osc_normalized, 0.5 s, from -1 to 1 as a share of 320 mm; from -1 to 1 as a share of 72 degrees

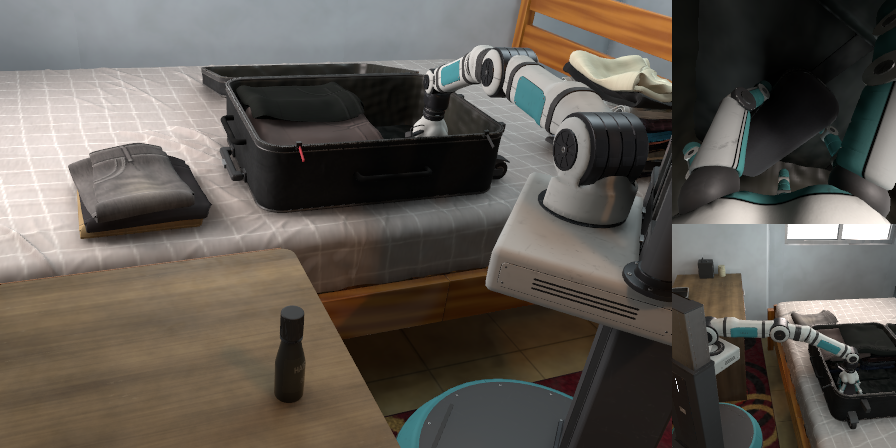R 501 -614 609, 4 -6 -100, 29 -96 7, 122, tips 0 -38 155, 111 -36 130, 28 44 153, -69 95 129, -117 -38 124. Camera 73 1041 1354, 33 -80 -50, -90 -42 7

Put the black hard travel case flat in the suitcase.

[0.000, -0.008, 0.105, 0.002, -0.008, -0.001, -0.35, 0.000, 0.000, 0.000, 0.000, 0.000, 0.000, 0.000, 0.000, 0.000, 0.000, 0.000, 0.000, 0.000, 0.000, 0.000]
